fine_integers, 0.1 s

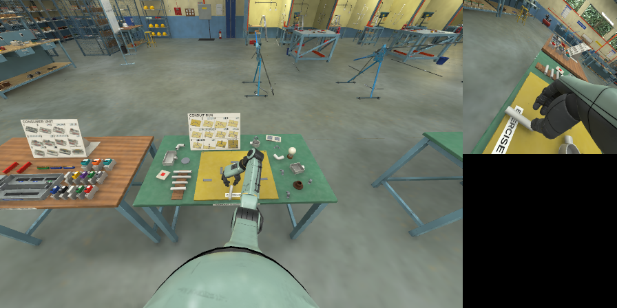R 661 -1 86, 0 0 -100, 8 100 0, 19, tips 20 37 149, 32 76 151, 8 75 150, -13 49 78. Base. Head 0 45. Camera 111 0 891, 71 0 -71, 0 -100 0
66111,-77,8613,1247,31372,48,1946,1950,3719,14863,3196,7615,15102,805,7534,14974,-1338,4858,7845,0,0,0,-9,7842

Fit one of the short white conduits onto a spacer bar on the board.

66117,122,6202,1520,31360,47,2834,1955,3228,14877,3101,7973,15042,799,7990,15040,-1339,4874,7909,-7,0,4,-8,7845
